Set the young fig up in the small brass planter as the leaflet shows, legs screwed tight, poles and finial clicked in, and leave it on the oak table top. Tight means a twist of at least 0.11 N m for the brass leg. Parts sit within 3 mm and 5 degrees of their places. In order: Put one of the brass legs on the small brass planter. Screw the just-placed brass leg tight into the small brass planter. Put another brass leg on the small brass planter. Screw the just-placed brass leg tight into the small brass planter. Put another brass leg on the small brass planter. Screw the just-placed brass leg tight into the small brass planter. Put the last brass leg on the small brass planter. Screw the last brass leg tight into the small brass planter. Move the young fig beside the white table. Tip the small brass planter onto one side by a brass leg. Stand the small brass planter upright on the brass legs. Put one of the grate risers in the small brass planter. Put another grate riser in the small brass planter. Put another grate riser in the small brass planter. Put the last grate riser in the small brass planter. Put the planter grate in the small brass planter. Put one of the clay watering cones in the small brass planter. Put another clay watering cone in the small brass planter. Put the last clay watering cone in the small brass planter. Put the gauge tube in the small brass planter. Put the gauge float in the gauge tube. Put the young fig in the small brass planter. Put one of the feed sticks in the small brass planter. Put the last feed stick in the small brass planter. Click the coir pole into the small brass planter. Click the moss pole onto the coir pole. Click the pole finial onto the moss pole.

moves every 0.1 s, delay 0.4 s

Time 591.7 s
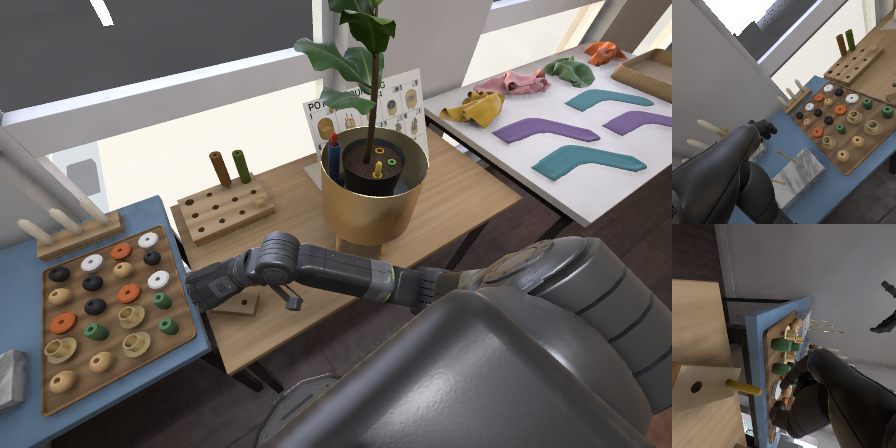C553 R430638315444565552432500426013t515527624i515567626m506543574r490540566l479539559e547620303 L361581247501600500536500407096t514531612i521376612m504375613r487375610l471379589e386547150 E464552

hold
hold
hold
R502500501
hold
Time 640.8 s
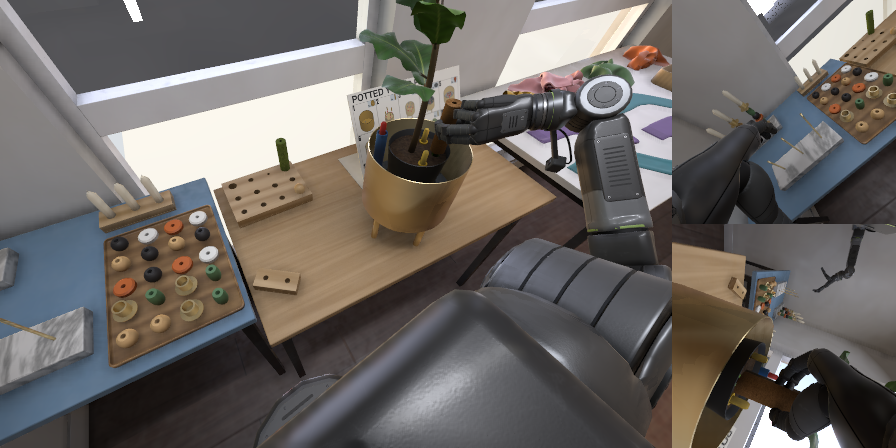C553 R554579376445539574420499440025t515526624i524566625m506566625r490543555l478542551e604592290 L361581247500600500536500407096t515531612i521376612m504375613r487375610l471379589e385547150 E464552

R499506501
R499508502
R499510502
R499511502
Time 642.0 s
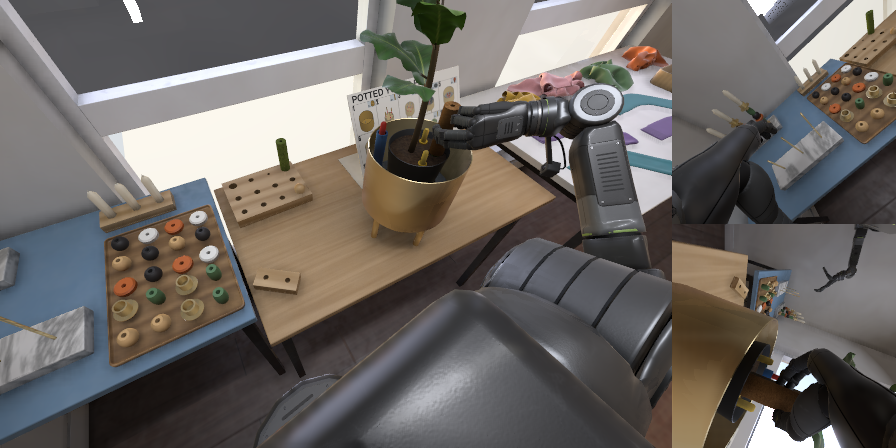C553 R554581376445538574419500441025t511526624i523566625m506565625r490543555l478542551e603593290 L360581247500600500536500407096t515531612i521376612m504375613r487375610l471379589e385547151 E464552

R499500501
R499499501
hold
R499498500
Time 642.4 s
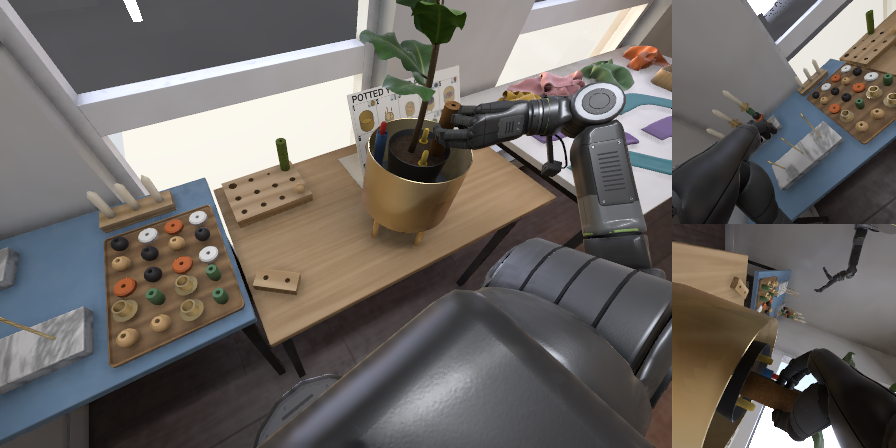C553 R554581376445538574419500441025t511526624i523566625m506565625r490543555l478542551e603593289 L361581247500600500536500407096t515531612i521376612m504375613r487375610l471379589e385547150 E464552

Rt505531489
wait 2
R499499501t502516496i499492498m500492497
R499500501t501500500i500499500m500499500
Rt500499500i500501500m500501500
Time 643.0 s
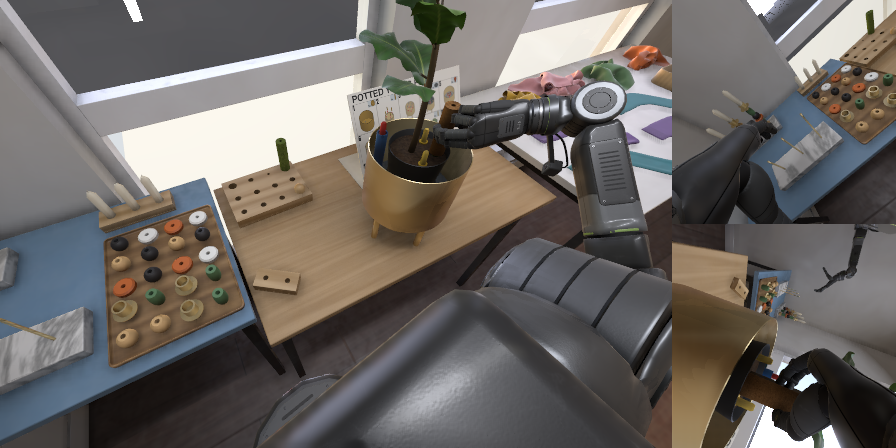C553 R554581376445538574419500441025t511526624i524566625m506566625r490543555l478542551e603593289 L361581247500600500536500407096t515531612i521376612m504375613r487375610l471379589e385547150 E464552

Rt500499500i500502500m500502500
Rt500499500i500502500m500502500
R500499500t500498500i500503500m500502500
R504496494t502493500i500508500m500508500r500498504l500499503
R509493486t503490500i500511500m500512499
R509492479r500498507l501498506
R503493474499501501500t502496500r500500504l500499504e501506479
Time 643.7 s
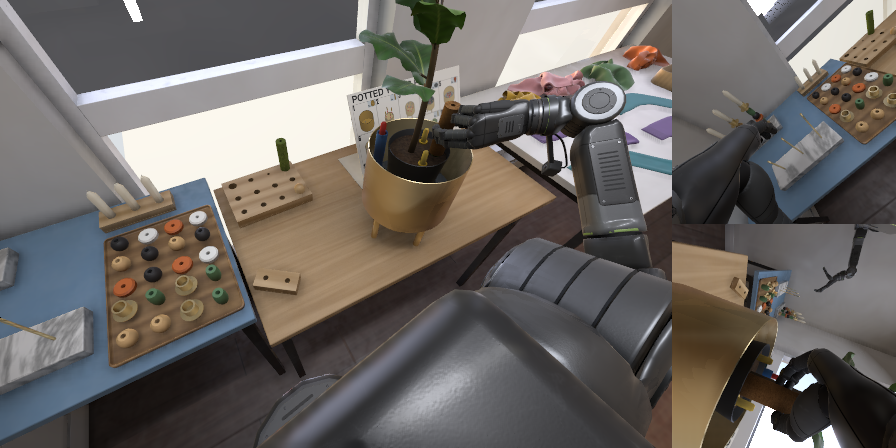C553 R554581376445538574419500441030t511523624i524569626m507568626r490543555l478542551e603593289 L361581247500600500536500407096t515531612i521376612m504375613r487375610l471379589e385547150 E464552

R485499469500503502500t501499500r500500504l500500503e495515471
R465504467504505504500l500500502e485526464
R447503475513508508500r500500502e470538463
R437497487522511510500r500500502l501500501e457545467
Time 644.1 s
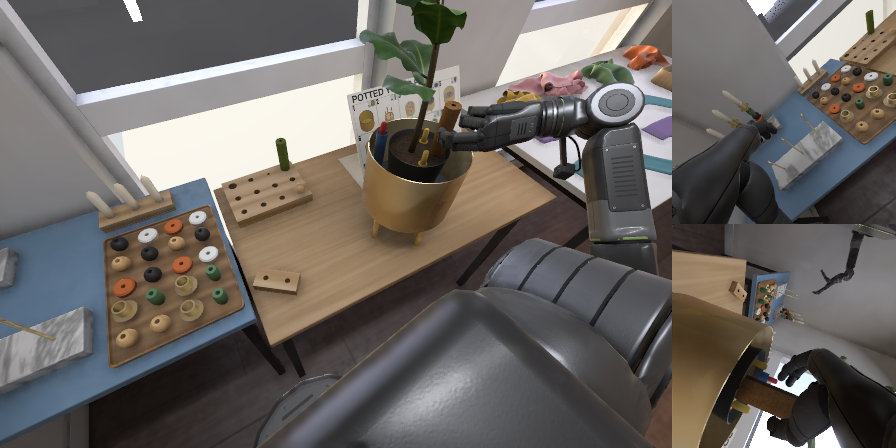C553 R557578369445538575419499441051t514513624i524580626m507580625r490541562l478540556e603595283 L361581247500600500536500407096t515531612i521376612m504375613r487375610l471379589e385547150 E464552

R432494500528513510500l501500501e446545477
R433494510528514509500r500499501
R435502519520513505500
R438512524510511502500e452523511
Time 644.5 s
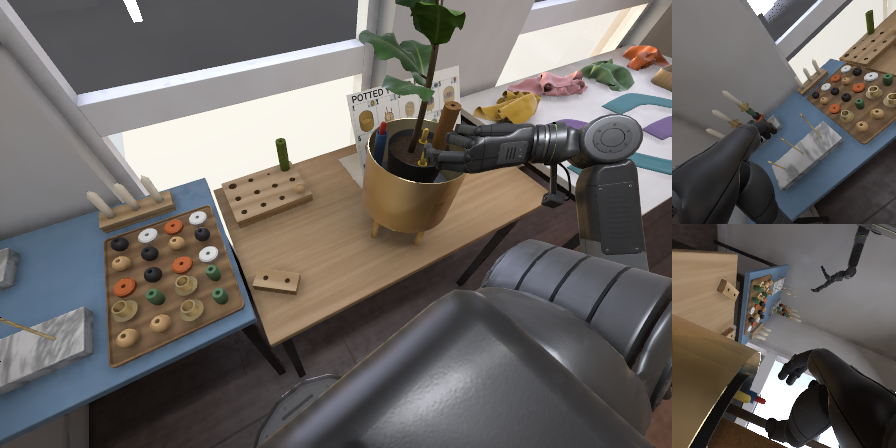C553 R542578358450525583414499449052t515513624i524580626m507581625r490541565l478539558e592609270 L360581247500600500536500407096t515531612i521376612m504375613r487375610l471379589e385547150 E464552

R441521527501509499500e451519518
R443527529494508498500e455514522
R445531531489507498500e467507528
R448534531486507498500e471503531
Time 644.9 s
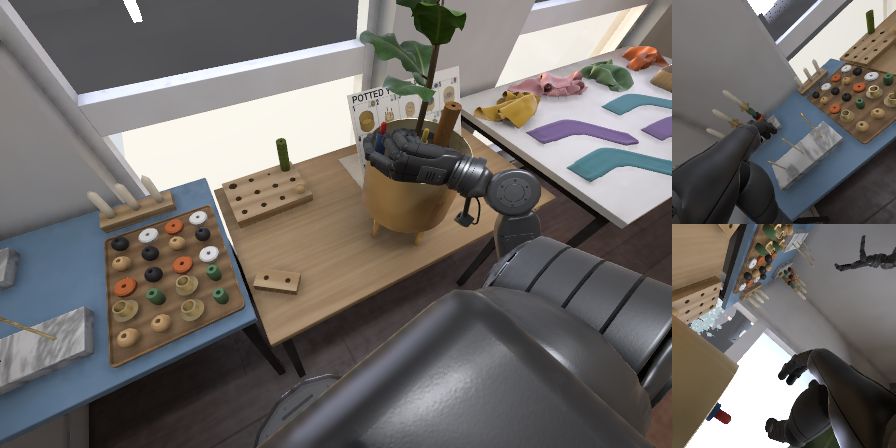C553 R519576362465493593406504465052t515513624i524580626m507581625r490540566l479539559e575620267 L361581247500600500536500407096t515531612i521376612m504375613r487375610l471379589e385547151 E464552

R451536532484506498500e473500534
R451537533483506498500e470497535
R453539535483506499500e474493537
R455540536484505499500e475491537
